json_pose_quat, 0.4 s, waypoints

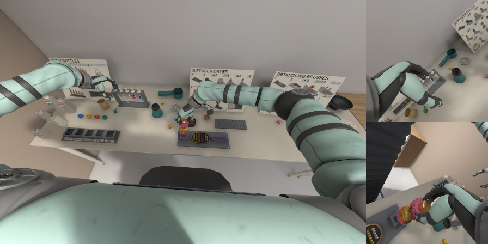R 401 21 224, 0 0 -100, -34 94 0, 33, tips 13 17 104, 20 62 106, 5 62 105. L 471 379 337, -1 -19 -98, -99 11 -1, 61, tips 13 -3 105, 18 -76 105, 3 -76 105. Base. Camera 63 6 772, 52 3 -85, 7 -100 0
{"right": {"position": [0.401, 0.021, 0.224], "rotation": [0.001, 0.172, -0.985, 0.001], "gripper": 0.033, "thumb": [0.013, 0.017, 0.104], "index": [0.020, 0.062, 0.106], "middle": [0.005, 0.062, 0.105]}, "left": {"position": [0.471, 0.379, 0.337], "rotation": [0.069, 0.665, -0.741, 0.067], "gripper": 0.061, "thumb": [0.013, -0.003, 0.105], "index": [0.018, -0.076, 0.105], "middle": [0.003, -0.076, 0.105]}, "base": [0.000, 0.000, 0.000]}

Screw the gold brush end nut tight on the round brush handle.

{"right": {"position": [0.400, 0.023, 0.225], "rotation": [0.003, 0.389, -0.921, -0.003]}, "left": {"position": [0.471, 0.380, 0.337], "middle": [0.003, -0.075, 0.105]}}
